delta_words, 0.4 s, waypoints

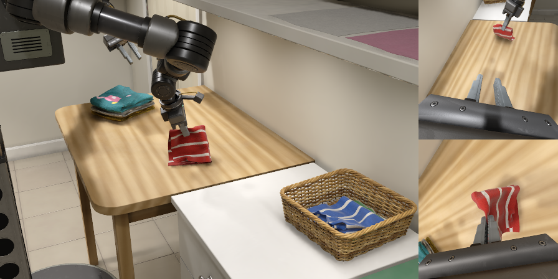R -89 595 1414, 24 89 38, 15 36 -92, 3. L -281 433 1720, 56 72 -41, -80 33 -51, 26. Camera 691, -1 40 91, 100 2 0

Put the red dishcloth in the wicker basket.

R right 64 up 102 near 115 tipaway 25 cw 15 tipright 2 open 2 L right 0
